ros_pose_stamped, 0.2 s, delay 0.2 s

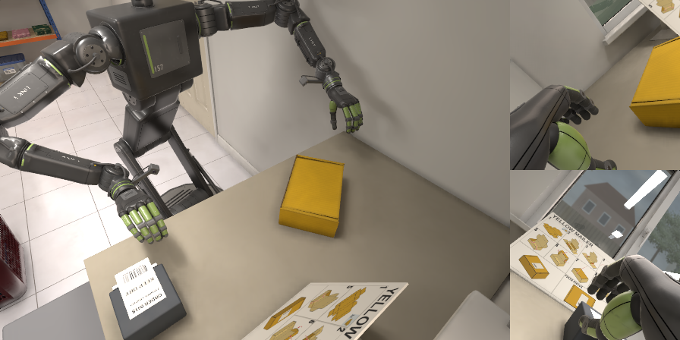R 463 -377 910, 78 -15 -61, 60 -9 80, 30, tips 15 24 125, 21 69 126, 4 70 126, -13 70 122, -27 72 109. L 623 273 942, 35 -21 -91, -80 45 -41, 66, tips 15 -6 124, 21 -87 125, 4 -88 125, -13 -88 122, -27 -90 109. Base. Camera 872 -531 1460, -46 58 -67, 79 62 0
right_pose: {position: {x: 0.4626, y: -0.3765, z: 0.9105}, orientation: {x: 0.682, y: 0.581, z: 0.278, w: 0.346}}
right_gripper: {position: 0.0299}
right_thumb: {thumb_x: 0.0153, thumb_y: 0.0245, thumb_z: 0.1245}
right_index: {index_x: 0.0213, index_y: 0.0692, index_z: 0.1257}
right_middle: {middle_x: 0.0039, middle_y: 0.0696, middle_z: 0.1258}
right_ring: {ring_x: -0.0127, ring_y: 0.0701, ring_z: 0.1216}
right_little: {little_x: -0.0274, little_y: 0.0720, little_z: 0.1094}
left_pose: {position: {x: 0.6235, y: 0.2729, z: 0.9424}, orientation: {x: -0.494, y: 0.844, z: -0.182, w: 0.101}}
left_gripper: {position: 0.0662}
left_thumb: {thumb_x: 0.0150, thumb_y: -0.0059, thumb_z: 0.1243}
left_index: {index_x: 0.0212, index_y: -0.0866, index_z: 0.1248}
left_middle: {middle_x: 0.0042, middle_y: -0.0876, middle_z: 0.1251}
left_ring: {ring_x: -0.0128, ring_y: -0.0878, ring_z: 0.1219}
left_little: {little_x: -0.0274, little_y: -0.0899, little_z: 0.1089}
base: {forward: 0.0000, left: 0.0000, turn_left: 0.000}

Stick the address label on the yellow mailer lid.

right_pose: {position: {x: 0.4247, y: -0.4486, z: 0.9010}, orientation: {x: 0.686, y: 0.527, z: 0.302, w: 0.401}}
right_gripper: {position: 0.0298}
right_thumb: {thumb_x: 0.0152, thumb_y: 0.0247, thumb_z: 0.1247}
right_ring: {ring_x: -0.0127, ring_y: 0.0700, ring_z: 0.1216}
right_little: {little_x: -0.0274, little_y: 0.0718, little_z: 0.1094}
left_pose: {position: {x: 0.6234, y: 0.2727, z: 0.9425}, orientation: {x: -0.494, y: 0.844, z: -0.182, w: 0.101}}
left_gripper: {position: 0.0658}
left_thumb: {thumb_x: 0.0151, thumb_y: -0.0060, thumb_z: 0.1243}
left_index: {index_x: 0.0212, index_y: -0.0868, index_z: 0.1248}
left_middle: {middle_x: 0.0040, middle_y: -0.0875, middle_z: 0.1249}
left_ring: {ring_x: -0.0127, ring_y: -0.0879, ring_z: 0.1219}
left_little: {little_x: -0.0273, little_y: -0.0902, little_z: 0.1094}
